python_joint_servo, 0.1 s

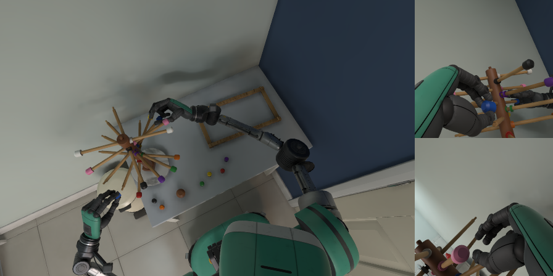R joints 78 23 -65 69 1 29 147, 654 77 297, -21 97 13, 93 16 32, 14, tips 15 32 125, 24 61 125, 6 61 125, -10 40 66, -22 39 59. L joints 10 23 37 116 120 -63 -43, 470 301 268, 52 -81 -29, -39 8 -92, 12, tips 15 -33 124, 24 -61 125, 6 -60 125, -10 -42 56, -22 -42 51. Torso joints 168. Base. Camera 251 67 1079, 31 -14 -94, -45 -89 -1
right.servo_j([1.360, 0.408, -1.126, 1.201, 0.011, 0.505, 2.567])
right.gripper.move(0.014)
right.move_thumb(0.015, 0.032, 0.125)
right.move_index(0.024, 0.061, 0.125)
right.move_middle(0.006, 0.061, 0.125)
right.move_ring(-0.010, 0.040, 0.066)
right.move_little(-0.022, 0.039, 0.059)
left.servo_j([0.178, 0.410, 0.639, 2.023, 2.098, -1.103, -0.742])
left.gripper.move(0.012)
left.move_thumb(0.015, -0.033, 0.124)
left.move_index(0.024, -0.061, 0.125)
left.move_middle(0.006, -0.060, 0.125)
left.move_ring(-0.010, -0.042, 0.056)
left.move_little(-0.022, -0.042, 0.051)
torso.move(0.168)
base.move(0.000, 0.000, 0.000)

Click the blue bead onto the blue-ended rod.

right.servo_j([1.360, 0.409, -1.126, 1.202, 0.011, 0.506, 2.567])
right.move_thumb(0.015, 0.033, 0.125)
right.move_index(0.024, 0.062, 0.125)
right.move_ring(-0.010, 0.040, 0.067)
right.move_little(-0.021, 0.039, 0.059)
left.servo_j([0.268, 0.329, 0.666, 1.895, 2.146, -1.063, -0.809])
left.gripper.move(0.000)
left.move_thumb(0.015, -0.041, 0.122)
left.move_index(0.024, -0.057, 0.124)
left.move_middle(0.006, -0.056, 0.123)
left.move_ring(-0.010, -0.043, 0.056)
left.move_little(-0.021, -0.042, 0.051)
